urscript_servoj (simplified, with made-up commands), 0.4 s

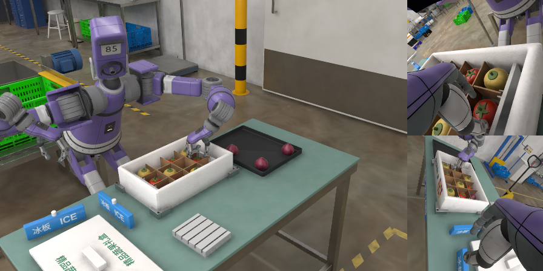R joints 145 99 -76 109 122 -93 -32, 359 -391 233, 0 1 -100, 62 78 0, 32, tips 15 23 124, 21 70 126, 4 70 126, -13 70 122. L joints 121 39 -83 81 123 -92 -87, 503 122 73, 1 0 -100, 65 76 0, 28, tips 15 -17 124, 15 -77 125, 6 -43 74, -10 -40 66. Torso joints 300. Base. Camera 1586 -831 905, -66 60 -46, 69 72 -4
right: servoj([2.5252, 1.7246, -1.3246, 1.8986, 2.1228, -1.6154, -0.5565])
right: rq_move(170)
right: set_thumb([0.015, 0.023, 0.124])
right: set_index([0.021, 0.070, 0.126])
right: set_middle([0.004, 0.070, 0.126])
right: set_ring([-0.013, 0.070, 0.122])
left: servoj([2.1057, 0.6732, -1.4560, 1.4199, 2.1501, -1.5994, -1.5137])
left: rq_move(180)
left: set_thumb([0.015, -0.017, 0.124])
left: set_index([0.015, -0.077, 0.125])
left: set_middle([0.006, -0.043, 0.074])
left: set_ring([-0.010, -0.040, 0.066])
set_torso([0.300])
set_base([0.000, 0.000, 0.0000])

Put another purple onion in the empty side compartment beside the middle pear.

right: servoj([2.5248, 1.7235, -1.3250, 1.8981, 2.1223, -1.6150, -0.5563])
right: rq_move(169)
left: servoj([2.0716, 0.6742, -1.4587, 1.4195, 2.1270, -1.5773, -1.5321])
left: set_middle([0.006, -0.043, 0.073])
set_base([0.000, 0.000, 0.0001])
